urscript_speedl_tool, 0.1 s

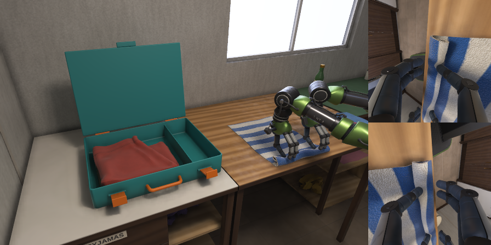R 570 582 889, 21 85 -49, 33 -53 -78, 26, tips 0 -22 146, 12 21 147, -12 21 147. L 415 580 823, 21 85 -49, -33 53 78, 26, tips 0 22 145, 12 -21 147, -12 -21 147. Base. Camera 620, 0 46 89, 100 1 0

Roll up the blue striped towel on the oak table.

speedl(in_tool([0.002, 0.014, -0.001, 0.00, 0.00, 0.00]), a=5) # right
rq_move(189) # right
set_thumb([0.000, -0.010, 0.000]) # right
set_index([0.000, 0.000, 0.000]) # right
set_middle([0.000, 0.000, 0.000]) # right
speedl(in_tool([0.003, -0.011, 0.003, 0.00, 0.00, 0.00]), a=5) # left
rq_move(183) # left
set_thumb([0.000, 0.011, -0.004]) # left
set_index([0.000, 0.000, 0.000]) # left
set_middle([0.000, 0.000, 0.000]) # left
set_base([0.000, 0.000, 0.00])
